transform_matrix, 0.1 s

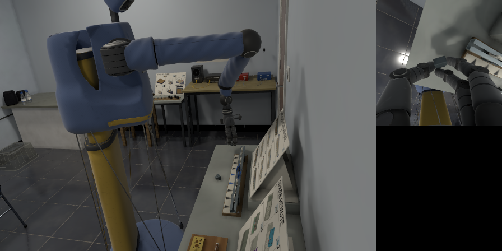R 608 55 58, 4 -16 -99, 1 -99 16, 9, tips 0 -20 174, 15 24 178, -15 -1 175. Base. Camera 273 -1456 798, 5 93 -37, 99 -9 -10
matrix: 0.999 0.011 0.036 0.608 0.017 -0.987 -0.162 0.055 0.033 0.162 -0.986 0.058; gripper: 0.009; thumb: 0.000 -0.020 0.174; index: 0.015 0.024 0.178; middle: -0.015 -0.001 0.175
base: 0.000 0.000 0.000

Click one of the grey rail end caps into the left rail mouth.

matrix: 0.932 0.361 0.017 0.591 0.359 -0.918 -0.167 0.054 -0.045 0.162 -0.986 0.058; gripper: 0.000; thumb: 0.000 0.002 0.164; index: 0.015 -0.005 0.166; middle: -0.015 -0.004 0.173
